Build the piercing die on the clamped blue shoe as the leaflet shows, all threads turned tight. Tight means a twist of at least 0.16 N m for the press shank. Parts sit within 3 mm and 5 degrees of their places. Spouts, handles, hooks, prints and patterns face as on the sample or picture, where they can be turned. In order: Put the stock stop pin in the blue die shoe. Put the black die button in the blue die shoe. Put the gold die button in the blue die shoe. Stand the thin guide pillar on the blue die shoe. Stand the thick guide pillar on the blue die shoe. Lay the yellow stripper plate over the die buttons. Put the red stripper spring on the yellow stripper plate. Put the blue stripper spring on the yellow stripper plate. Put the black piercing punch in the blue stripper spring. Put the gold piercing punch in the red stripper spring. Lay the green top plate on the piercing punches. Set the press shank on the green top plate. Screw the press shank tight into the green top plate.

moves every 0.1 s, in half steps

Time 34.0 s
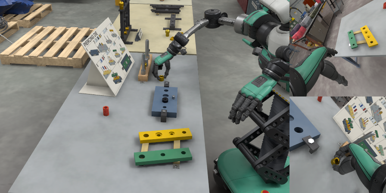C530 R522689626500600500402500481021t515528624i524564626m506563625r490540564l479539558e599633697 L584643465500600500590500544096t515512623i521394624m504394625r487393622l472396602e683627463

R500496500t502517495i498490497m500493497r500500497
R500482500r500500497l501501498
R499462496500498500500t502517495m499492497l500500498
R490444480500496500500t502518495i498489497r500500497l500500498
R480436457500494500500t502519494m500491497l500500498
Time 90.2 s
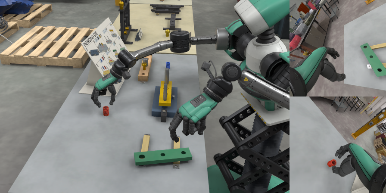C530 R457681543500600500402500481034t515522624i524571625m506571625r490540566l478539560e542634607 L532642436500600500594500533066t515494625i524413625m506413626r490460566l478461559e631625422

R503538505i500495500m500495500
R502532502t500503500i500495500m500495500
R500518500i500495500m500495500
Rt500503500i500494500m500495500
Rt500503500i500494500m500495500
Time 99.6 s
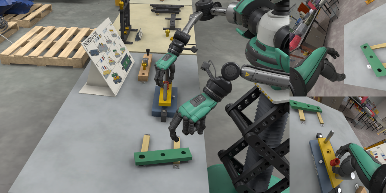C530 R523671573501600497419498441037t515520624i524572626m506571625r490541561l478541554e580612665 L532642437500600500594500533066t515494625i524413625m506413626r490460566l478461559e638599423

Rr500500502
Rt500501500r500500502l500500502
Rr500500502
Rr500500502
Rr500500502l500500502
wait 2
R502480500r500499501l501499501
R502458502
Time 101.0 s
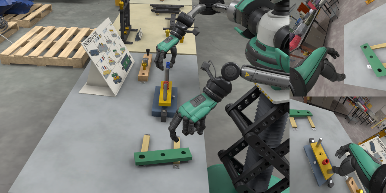C530 R525650579500600497411498454036t515521624i523572626m506572625r490540566l479539560e585605669 L532642436500600500594500533066t515494625i524413625m506413626r490460566l478461559e638599423

R509492594502524500500
R510518600500522500500
R510528598500520500500
R510534598502520498500
R511534596502520498500
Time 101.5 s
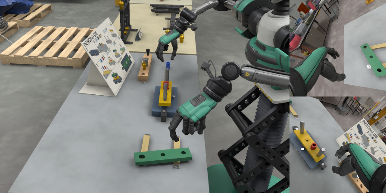C530 R527654606499600498404499473036t515521624i523572626m506572625r490540566l479539560e607603678 L532642437500600500594500533066t515494625i524413625m506413626r490460566l478461559e638599423

R511534596502518498500
R510532598502518500500
R510532598500520500500
R510534598500520500500e557492500
R508532598502520500500e549498498
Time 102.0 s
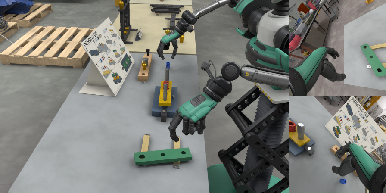C530 R530663632499600498400499491036t515521624i523572626m506572625r490540566l479539560e626599680 L532642437500600500594500533066t515494625i524413625m506413626r490460566l478461559e638599423

R509532596502518500500
R511536596502520498500
R511538594502520498500
R509542584500518500500
R506544569500514500500
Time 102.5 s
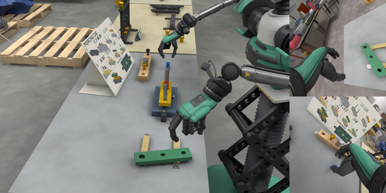C530 R533673657500600499400500508036t515521624i523572626m506572625r490540566l479539560e634597679 L532642437500600500594500533066t515494625i524413625m506413626r490460566l478461559e638599423

R504540542
R501528516
R502516502
hold
hold
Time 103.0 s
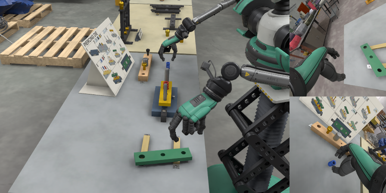C530 R534679662500600500401500511036t515521624i523572626m506572625r490540566l479539560e633597679 L532642437500600500594500533066t515494625i524413625m506413626r490460566l478461559e638599423

hold
hold
R502516502t500505500i500494500m500495500e498508502
R504532503e494512501
R502534502t500505500i500494500m500495500
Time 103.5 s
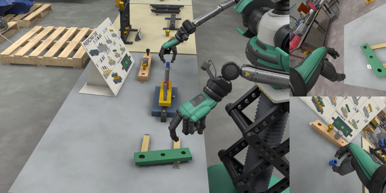C530 R534684663500600500401500511028t515525624i523567626m506568626r490540566l479539560e633598679 L532643437500600500594500533066t515494625i524413625m506413626r490460566l478461559e638598423

R502530500t500504500i500494500m500494500
R500514500t500504500i500494500m500495500
Rt500504500i500493500m500494500
Rt500504500i500493500m500494500
Rt500499500i500497500m500494500
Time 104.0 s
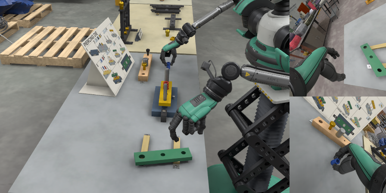C530 R534687663500600500401500511016t515529625i524559626m506560626r490540566l479539560e631599679 L532642437500600500594500533066t515494625i524413625m506413626r490460566l478461559e638599423

Rt500502499i500497499m500499499
Rt501509498i499496498m500498498r500500499l500500499
Rt502517495i499494497m500496497r500500497l501500497
Rt502518495i499492497m500494497
R500496500m500493497r500500497l501501497
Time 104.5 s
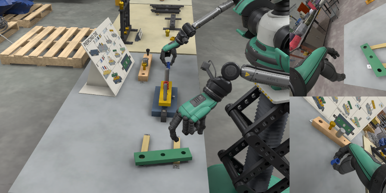C530 R534687663500600500401500511014t515531624i524559626m506560625r490540563l479539557e631599679 L532642437500600500594500533066t515494625i524413625m506413626r490460566l478461559e638599423

R498478500i498491497r500500497l501500497
R497458493500496500500
R489440473500492500500r500500497l500500498
R481430453500490500500
R473436431500488500500r500501497l500501498
